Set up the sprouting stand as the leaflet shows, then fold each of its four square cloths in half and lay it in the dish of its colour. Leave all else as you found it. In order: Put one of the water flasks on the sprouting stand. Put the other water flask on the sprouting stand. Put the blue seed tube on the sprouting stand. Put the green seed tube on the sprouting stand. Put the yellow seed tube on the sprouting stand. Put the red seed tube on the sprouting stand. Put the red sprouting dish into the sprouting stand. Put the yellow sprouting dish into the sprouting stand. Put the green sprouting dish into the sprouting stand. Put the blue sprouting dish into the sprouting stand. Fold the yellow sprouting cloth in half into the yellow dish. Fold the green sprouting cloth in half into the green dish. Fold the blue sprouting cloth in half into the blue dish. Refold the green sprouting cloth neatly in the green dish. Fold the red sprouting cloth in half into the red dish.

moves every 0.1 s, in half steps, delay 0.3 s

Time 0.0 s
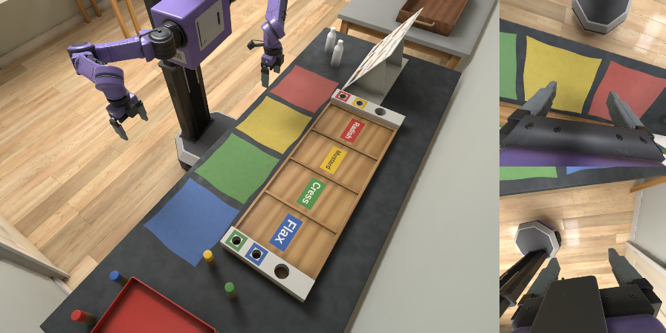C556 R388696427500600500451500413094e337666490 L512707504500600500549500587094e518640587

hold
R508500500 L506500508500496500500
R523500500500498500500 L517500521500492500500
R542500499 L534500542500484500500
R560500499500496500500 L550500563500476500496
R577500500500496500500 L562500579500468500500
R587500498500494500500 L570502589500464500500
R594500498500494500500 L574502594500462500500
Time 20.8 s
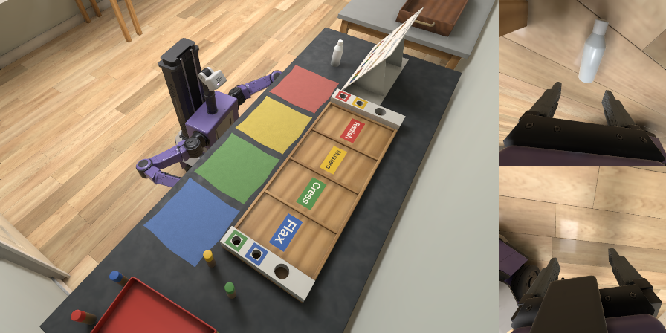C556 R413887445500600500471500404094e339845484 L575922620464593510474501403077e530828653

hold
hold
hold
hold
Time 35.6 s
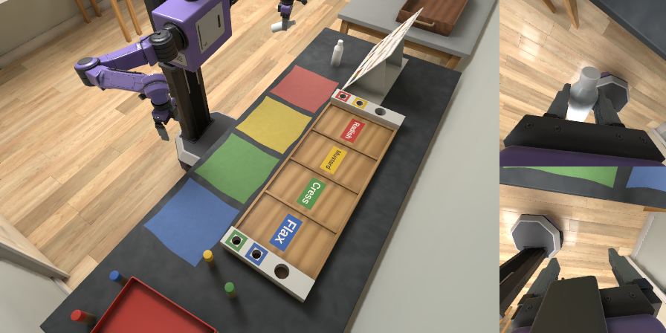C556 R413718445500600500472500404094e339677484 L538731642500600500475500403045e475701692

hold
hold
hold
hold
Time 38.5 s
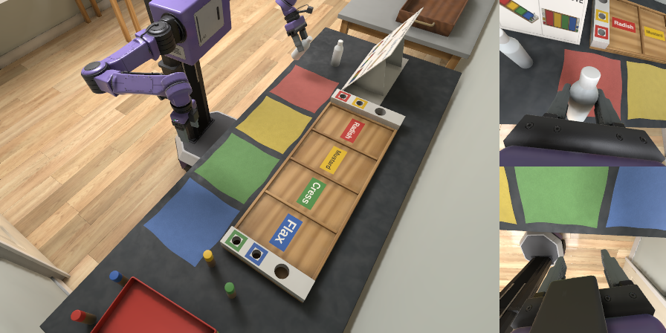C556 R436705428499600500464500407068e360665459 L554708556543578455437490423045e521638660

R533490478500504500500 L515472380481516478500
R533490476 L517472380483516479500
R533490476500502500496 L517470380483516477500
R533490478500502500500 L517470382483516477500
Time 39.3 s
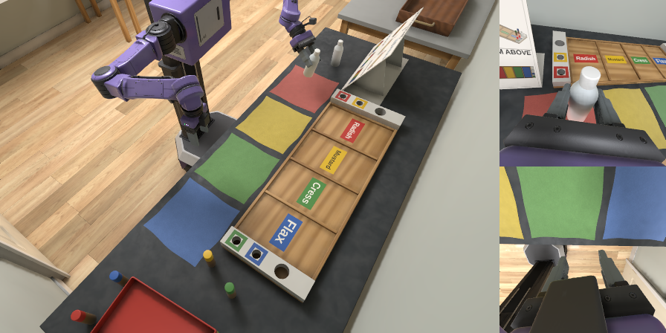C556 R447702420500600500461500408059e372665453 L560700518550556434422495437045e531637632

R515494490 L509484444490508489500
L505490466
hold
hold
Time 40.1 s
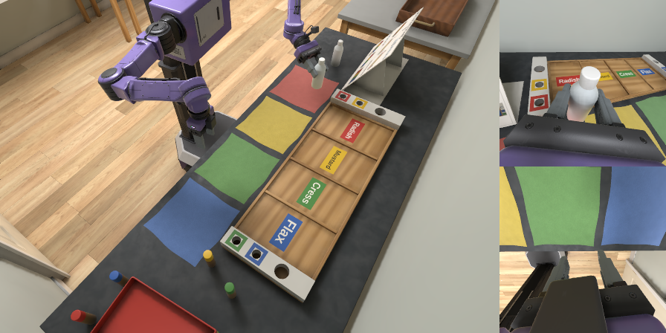C556 R452700416500600500460500409056e378665450 L563696497550543424417500445045e533643618

B502500484
B503500476
R498500499 L499498498501500498500 B504500468
R496500499 B505500461
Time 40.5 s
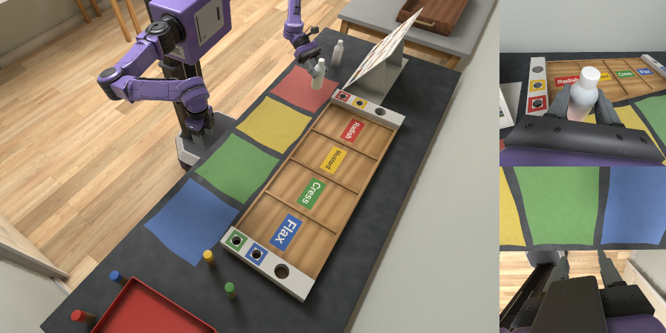C556 R450700416500600500458500409056e377665450 L562695495549542424416500446045e533643617

B505500454
L498500499 B506500448
B506500441
B507499436
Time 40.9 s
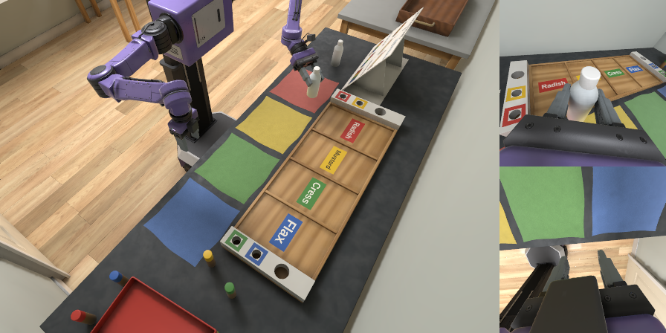C556 R436700412500600500450500413056e368665453 L555695481542542420411500454045e537643606

R498500499 B508499430
L498498499 B509499426
B509499422
R498500501 L498498499 B509499418
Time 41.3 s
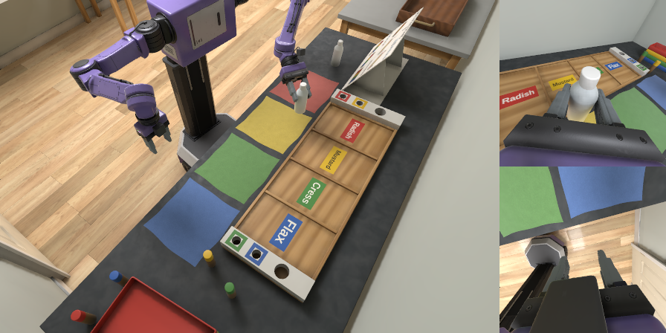C556 R410700411500600500436500423056e350665462 L538696458528542414405500470045e542643585

B510499415
B510499413
B511499411
B510499410
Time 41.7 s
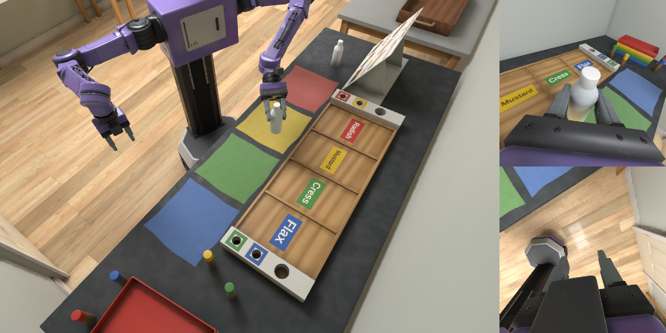C556 R375700415500600500421500439056e329665477 L511696432508542410400500492045e543643556

B510499409
B510499409
B511499410
L500498500499502502500 B510499412
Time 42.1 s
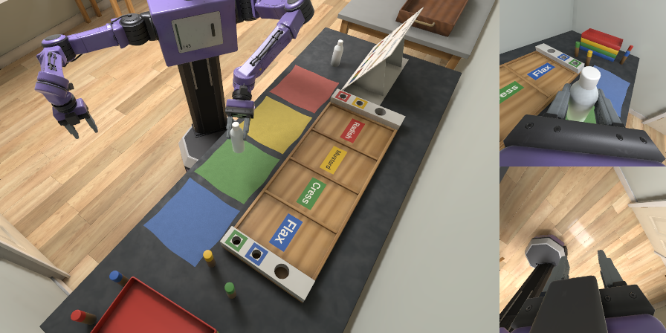C556 R339700428500600500408500461056e309665501 L474696411485542411401500517045e536643523

B510499414
B509499417
B509499420
B509499424
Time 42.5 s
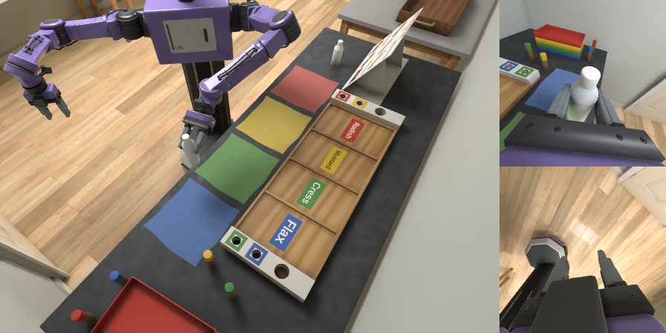C556 R306700450500600500401500485056e296665528 L434696400463542417409500541045e522643493

B508499428
B507499434
B507499440
R502498501 L503498503 B507499446
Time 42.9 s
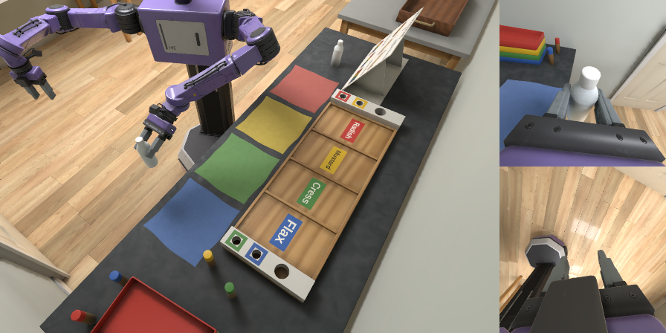C556 R283700477500600500400500507056e291665555 L397695399445542428421500561045e503643470

B506499452
B504499459
R502498499 B503499466
L504498501 B503499473
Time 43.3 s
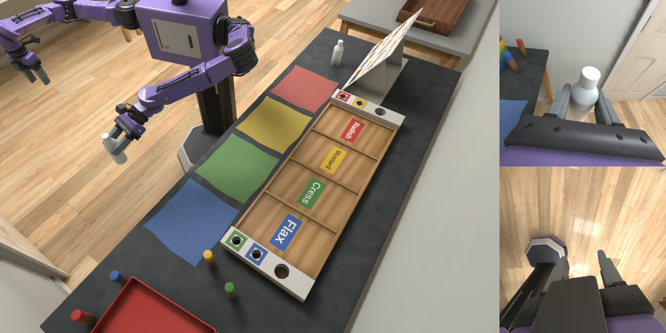C556 R270700499500600500403500524056e291665576 L369695404434542438432500573045e485643455

R502498499 B502499480
B501499488
R501500496 L505498497500498500500 B501499496
L504498499 B504499505
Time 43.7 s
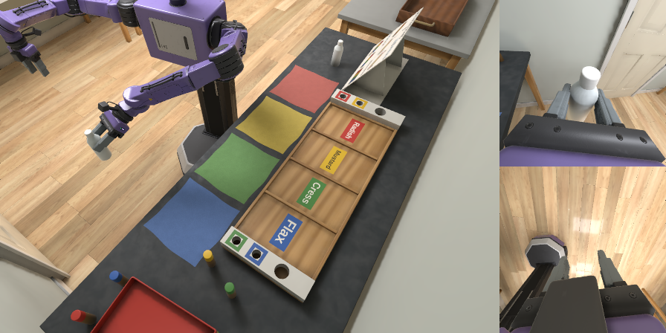C556 R265700512500600500405500533056e292665588 L355695408428542444439500579045e474644448

B509500515
B515500527
R502500494 L502502494500500500500 B522500539
R502500492 B528501549
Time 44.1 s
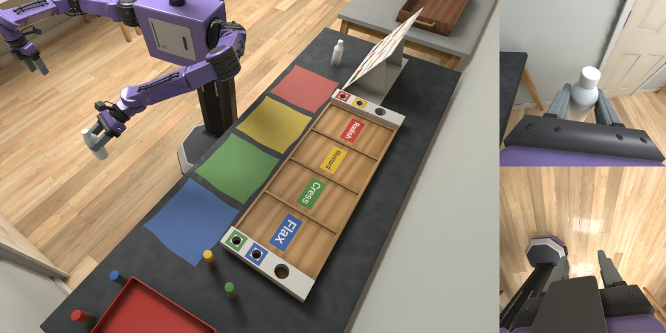C556 R264700512500600500406500533056e293665589 L354695408428542444439500579045e471643447

B533502560
L505500497 B538502568
R503500497 B542503574
B546504580
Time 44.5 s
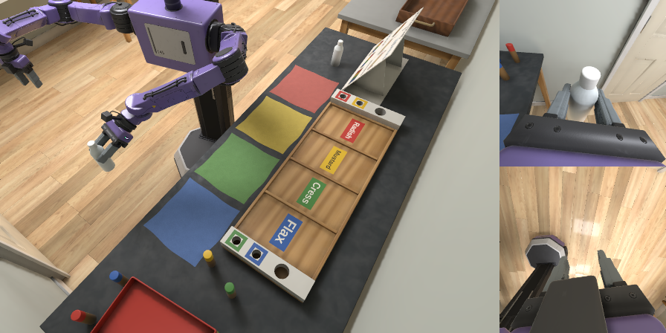C556 R266700487500600500403500524056e287665571 L365695393434542438431500573045e477643443

B550504587
B552505588
L504500499 B554505590
R504498499500498500500 B555506592
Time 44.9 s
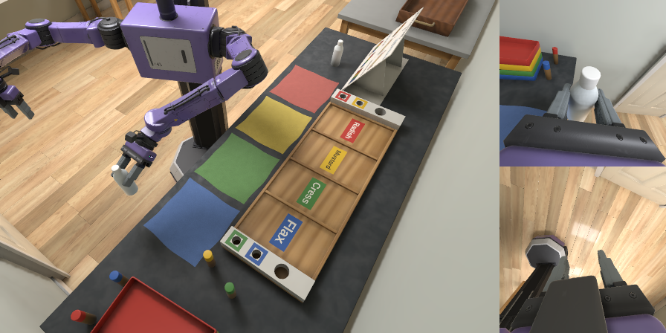C556 R277700441500600500400500504056e281665529 L393695368448542426418500558045e492643440

B555506590
B554506589
B553505584
B551505580
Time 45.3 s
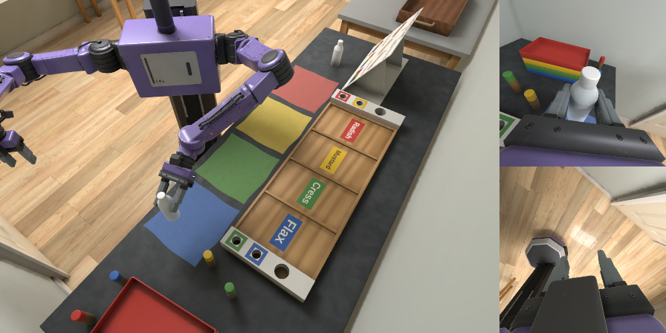C556 R304700387500600500402500479056e286665474 L434695345468542415407500536045e512643439

L499498502 B548505576
R499498504 B545504570
B541504562
R497498503 B536503555
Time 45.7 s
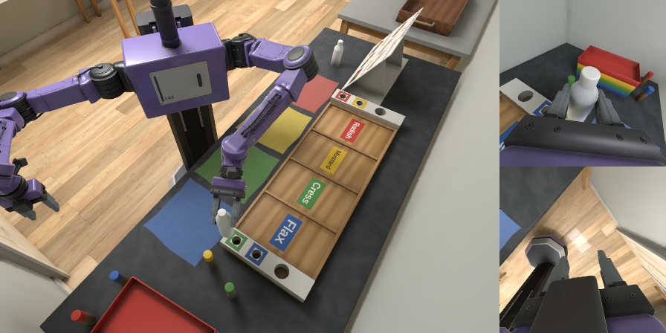C556 R341700343500600500410500456056e303665422 L478696334489542410401500512045e531643444

L498496501 B531503548
B525502537
R495498503500502500500 L496496501 B519502529
B513502519
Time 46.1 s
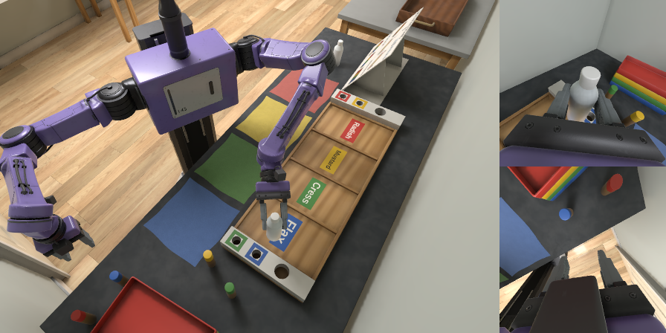C556 R376700316500600500420500440056e326665386 L512696331505542409400500494045e545643450

B507501511
R495498503 L495496503
hold
hold
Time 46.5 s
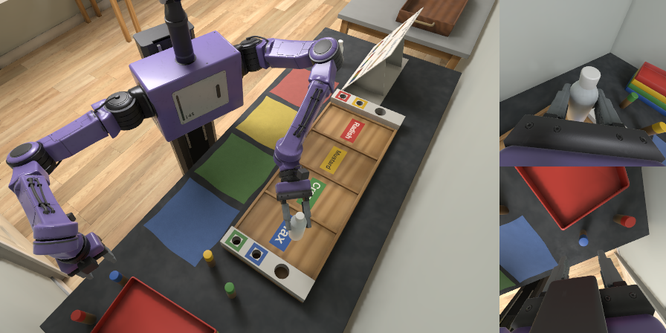C556 R392700307499600500424500435056e339665370 L526696332512542410401500487045e551643453

L500500500
R502500501
hold
hold
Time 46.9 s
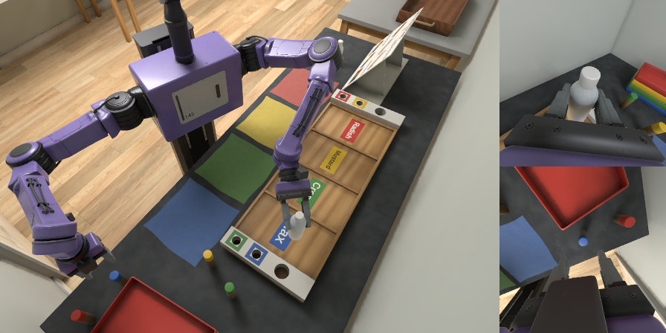C556 R391700307500600500424500435056e339665369 L526695332512542410401500487045e552643453

hold
L496502493 B500500500
L492504483
L485508469
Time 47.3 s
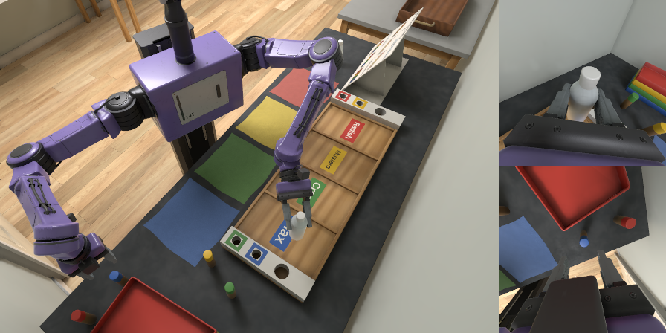C556 R392700307500600500424500435056e339665369 L526696332512542410401500487045e552644453

L479510461
L475514452
L472516449
L471516445
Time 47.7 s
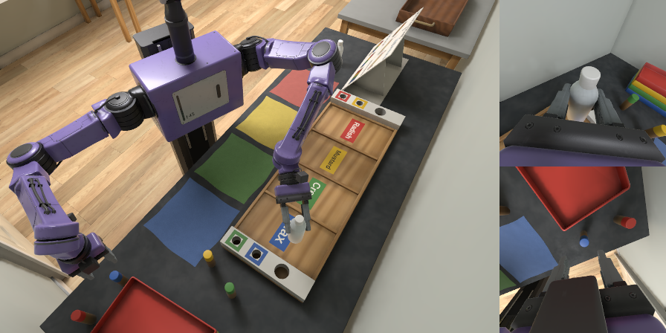C556 R392700307500600500424500435056e339665369 L525696329512542410401500486045e550644451

L471518445498502499500
L471522447
L472528449
L478536457
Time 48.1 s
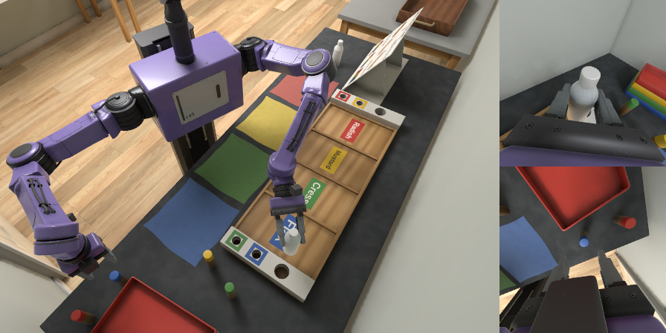C556 R392700307500600500424500435056e339665369 L521699320512542410401500486045e546647443

L482546466
L491550481
L494548492
L499538498
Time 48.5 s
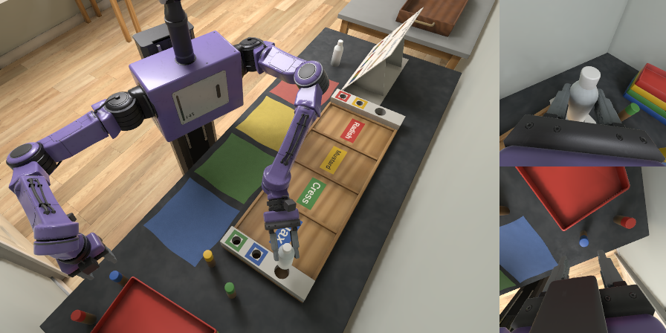C556 R392700307500600500424500435056e339665369 L516704312512542410401500487045e540652436

L499528502
hold
hold
hold
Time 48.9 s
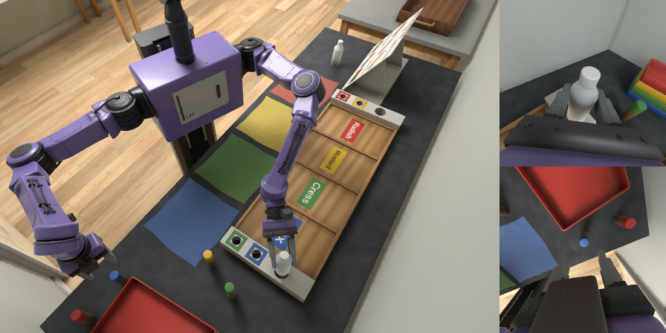C556 R392700307500600500424500435056e339665369 L515712310512541410401500487045e538658433

L500500500
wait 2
L500500500
L500502500
L500506500
L500510500
L500514500
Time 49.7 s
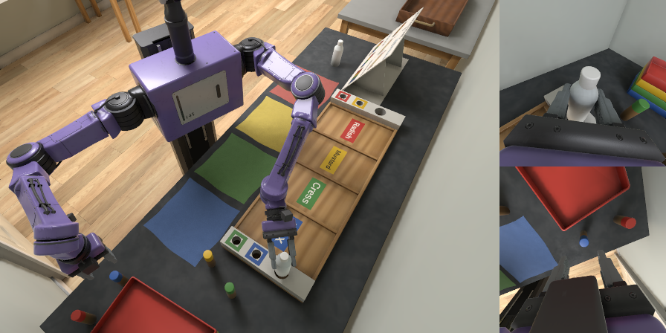C556 R392700307500600500424500435056e339665369 L515713310512541410401500487045e538659433

L500514500
L500514500
L499514502
L499514502
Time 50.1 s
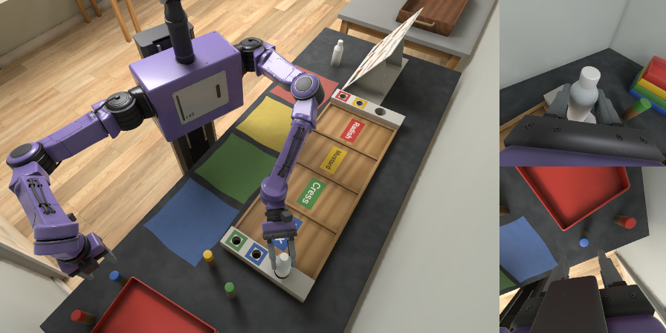C556 R392700307500600500424500435056e339665369 L515715310512541410401500487045e537661432

L501514502
L501516502
L502514501502500501500
L502514501
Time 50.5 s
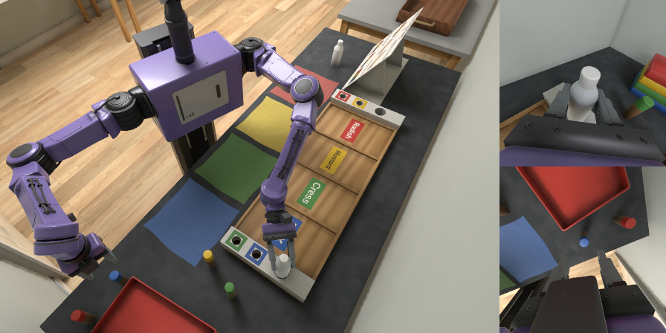C556 R392700307500600500424500435056e339665369 L515717310512541410401500487045e537662432

L501514502
L499514502
L499514502
L499514502
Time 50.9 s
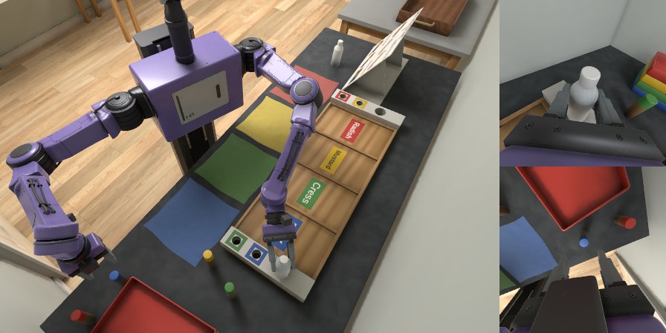C556 R392700307500600500424500435056e339665369 L516720310511542410401500487045e537664432

L499514502
L499514502
L501514502
L501514502
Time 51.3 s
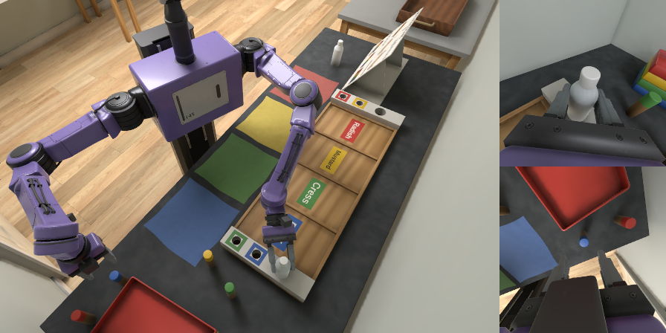C556 R392700307500600500424500435056e339665369 L515722310511542410401500487045e537666432

L501512502
hold
hold
hold
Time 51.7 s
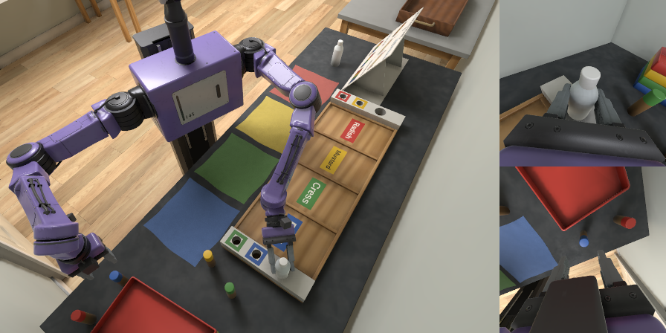C556 R392700307500600500424500435056e339665369 L515725310511542410401500487045e537668431

L499504502502500501523
hold
hold
hold
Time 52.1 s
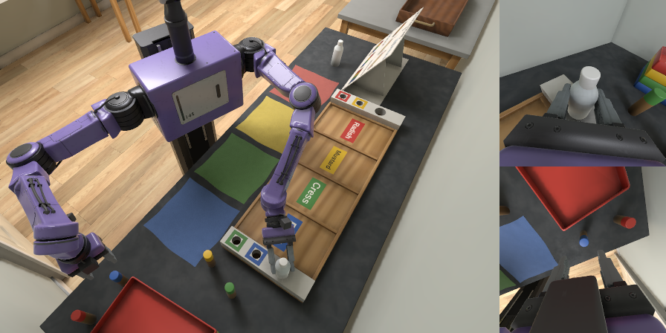C556 R391700307500600500424500435056e339665369 L516725310511541410401500487045e537669431

L499496504
L497486518
L498474532
L496466545
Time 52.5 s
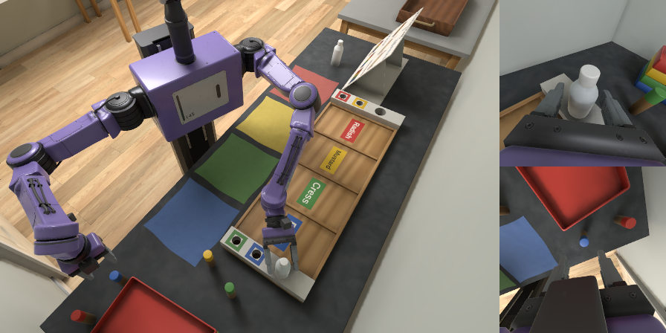C556 R392700307500600500424500435056e339665369 L516726310511542410401499487068e537669431

L495464548
L495464548
L495468544
L494472538
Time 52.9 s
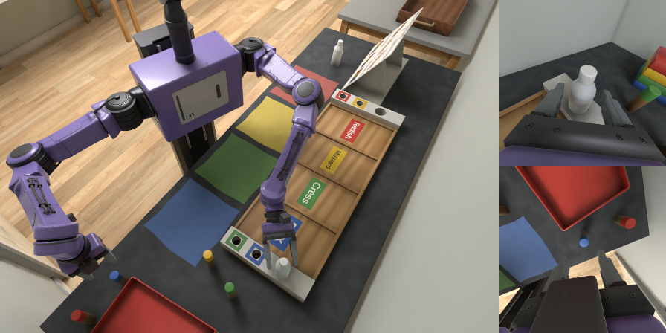C556 R392700307500600500424500435056e339665369 L515723314511542410401499487068e540665434

L497478528
hold
L500494508
hold
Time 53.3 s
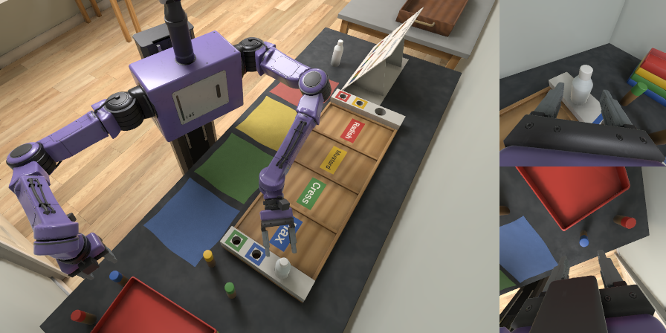C556 R392700307500600500424500435056e339665369 L514717321511542410401500487068e544660439

hold
hold
L510496515504498501500
L525492531508494502500
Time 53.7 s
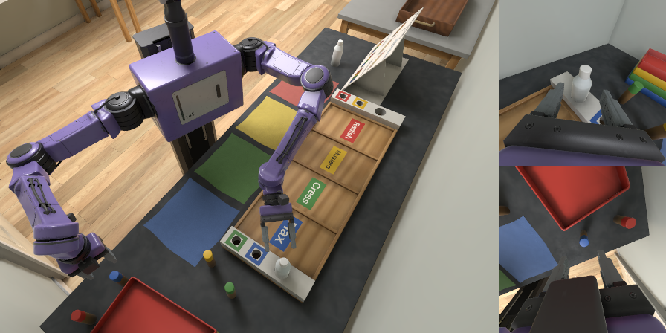C556 R392700307500600500424500435056e339665369 L514716324511542410401500487068e546658440

L544486553515490504500e521450537
L556482571519488505500
L568480586525484507500
L576478597529482508500
L581476602531482508500
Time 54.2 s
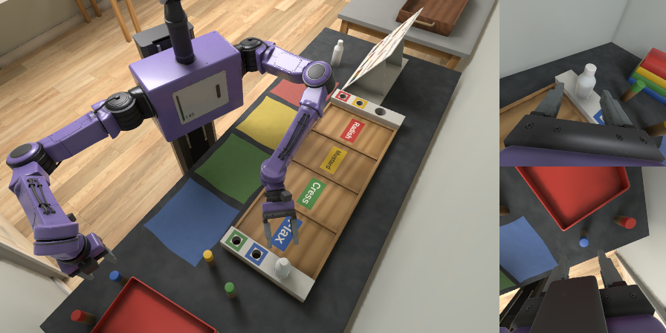C556 R392700307500600500424500435056e339665369 L517715327513545412401499485068e547655443

L580476604531482508500
L579476606531482508500
L578478605531482508500
L577482609531482508500
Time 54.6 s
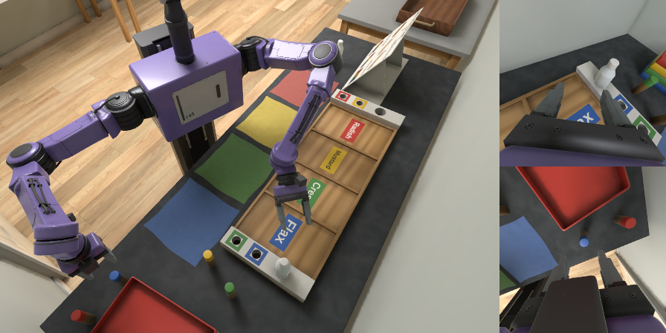C556 R392700307500600500424500435056e339665369 L528711342519558421403498476068e552644454

L574484611531482508500
L574486613529484508500
L572488612528484510500
L569490615528488510500
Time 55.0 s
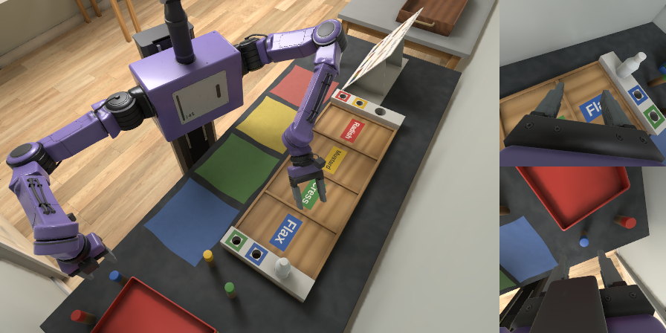C556 R392700307500600500424500435056e339665369 L541708359523571433406498466068e556637468

L569492615530490512500
L566494617529494514500
L564496618527496513500
L561498620527496513500
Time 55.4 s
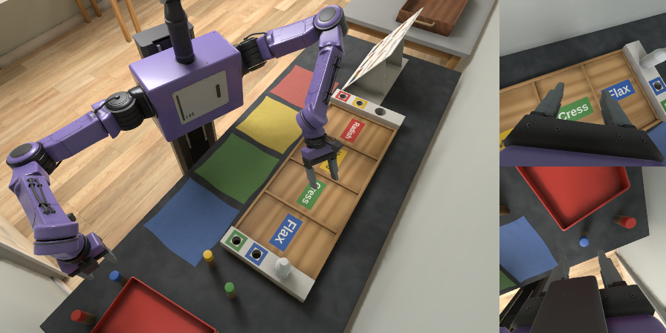C556 R392700307500600500424500435056e339665369 L553705377524581447409500458068e558634484

L559500619527496513500
L559500619527496513500
L559502619526496513500
L557502621526496513500e496564578
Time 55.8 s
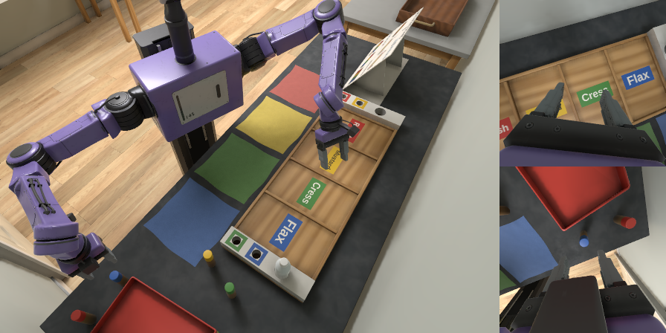C556 R392700307500600500424500435056e339665369 L563705396520589460410500456068e559638500

L554502624526496513500e498586570
L552502625527496513500e496598563
L547502626527496513500e493602556
L542502629527494513500
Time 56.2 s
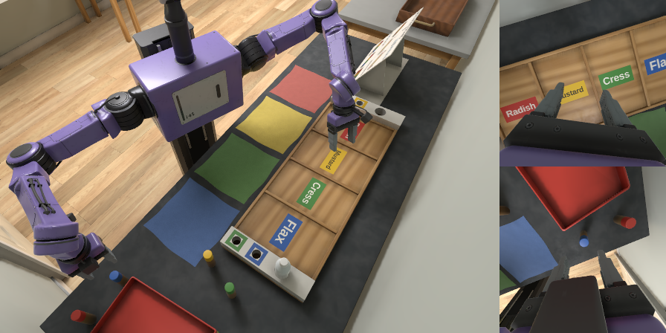C556 R392700307500600500424500435056e339665369 L573704415513595473411499454068e558645513

L540498631527494513500
L535498633526496511500
L531498632522498510500e470572542
L525498631517502507500
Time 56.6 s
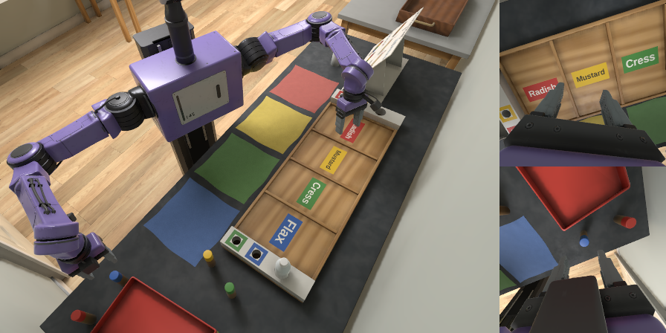C556 R392700307500600500424500435056e339665369 L580705435507599486412499452068e557662523

L523496632511506505500
L518494633506510502500
L515494632504512501500
L508494633504512499500e436514564
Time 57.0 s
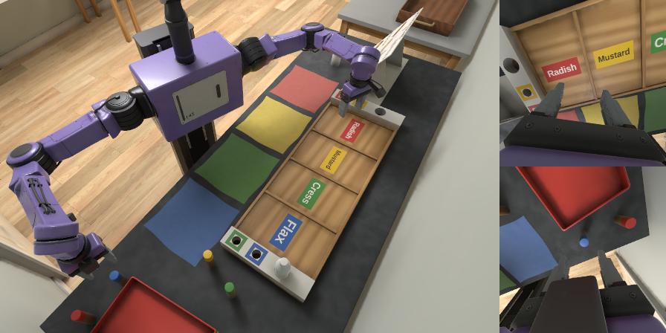C556 R392700307500600500424500435056e339665369 L586704455501600497413499451068e553675530

L504494632504512499500e430492568
L500492632504512499500e426480567
L498490632502512499500e420474566
L496490631502512501500
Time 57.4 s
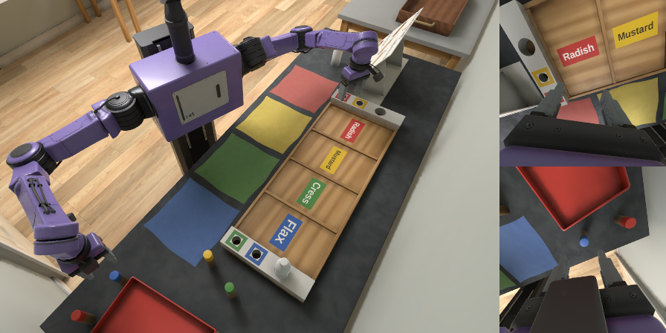C556 R392700307500600500424500435056e339665369 L588703476500600498410499457068e543683540

L496492631502512501500
L496492631502512501500
L498492632502512501500
L501494631502514499500
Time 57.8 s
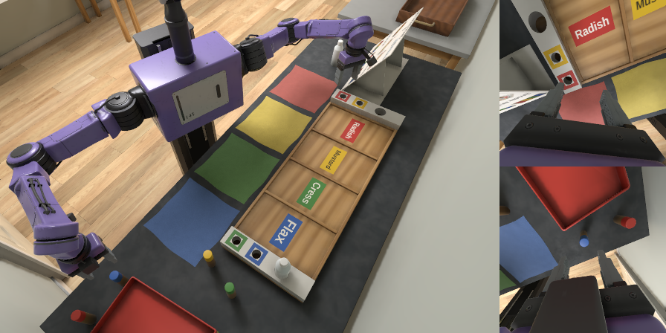C556 R392700307500600500424500435056e339665369 L588702497500600499407500463068e531680550

L502494631502514501500
L504496632508512502500
L508496633514508504500
L515498632520506503500
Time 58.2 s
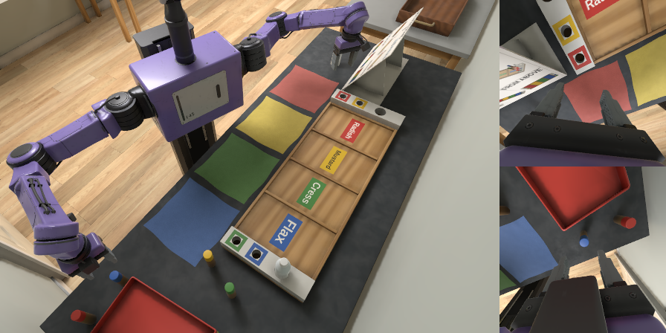C556 R392700307500600500424500435056e339665369 L588701518500600499405500470068e519677557

L518500633524506504503
L525500633526506505500
L529502632528506505500
L534502631528506505500
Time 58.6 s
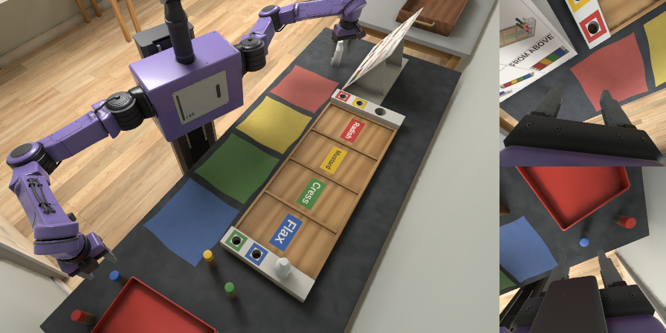C556 R392700307500600500424500435056e339665369 L589701539499600504403500475068e513672559

L534504629528506505500
L533504618526506505500
L529502603524506504500
L525502579518504503500e527498491
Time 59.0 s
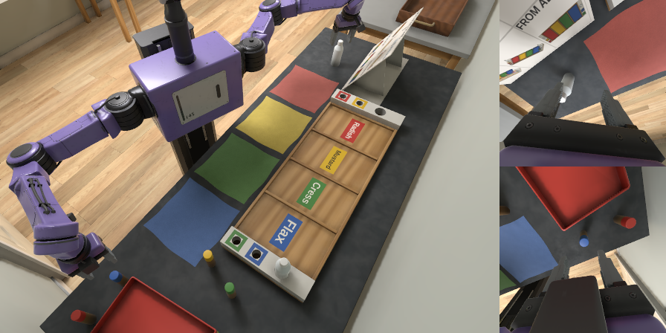C556 R392700307500600500424500435056e339665369 L593701560496598518402500479071e514665559

L518500558514504502500
L512500534
hold
hold
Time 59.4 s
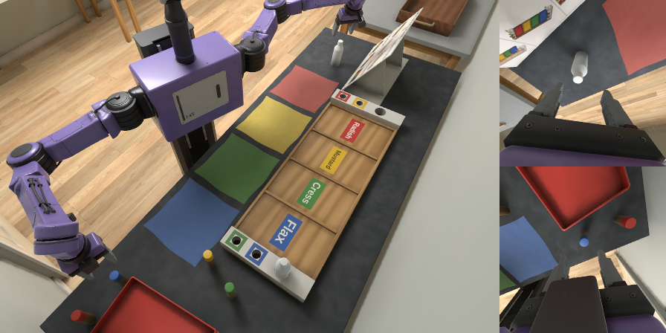C556 R392700307500600500424500435056e339665369 L598701578494595530402500482071e518662558

hold
hold
hold
L500510500
